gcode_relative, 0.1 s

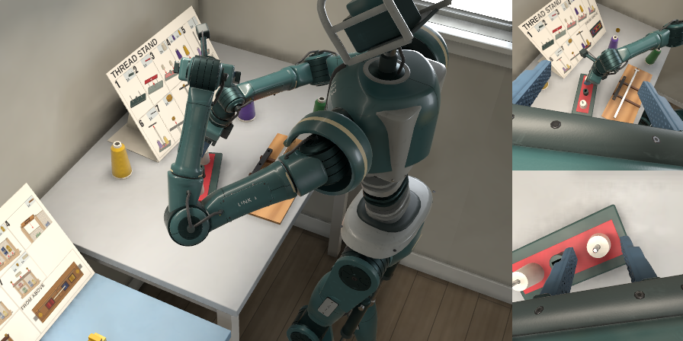R 512 39 85, 38 9 -92, 29 -96 3, 55. L 370 191 486, 47 -67 -57, -86 -49 -14, 110. Base. Camera -412 1210 1404, 39 -61 -69, -84 -55 1

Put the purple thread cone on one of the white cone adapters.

T1 G91 G1 X1.0 Y-10.0 Z16.5 A-0.1 B0.1 C-1.2 S55.4
